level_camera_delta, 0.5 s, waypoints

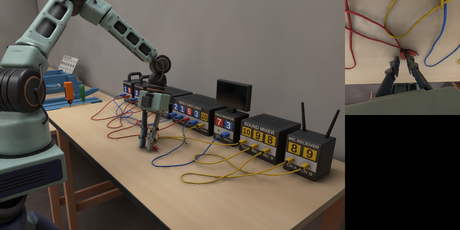R -91 391 908, -17 95 -25, 84 1 -55, 23. Base. Camera 415, 0 30 95, 100 0 0

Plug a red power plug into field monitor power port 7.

R505500507500500500477 B500500500
